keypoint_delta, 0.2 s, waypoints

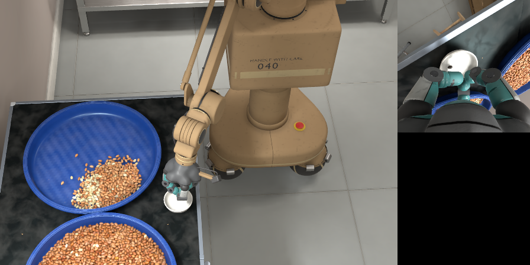R -64 1628 1024, -16 94 -30, -76 -31 -57, 4, tips 0 -13 108, 11 7 111, -10 6 111. Camera 1691, 0 80 61, 100 0 0

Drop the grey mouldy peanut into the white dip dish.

R505463509515505512484493489t500489502i510506500m489506501
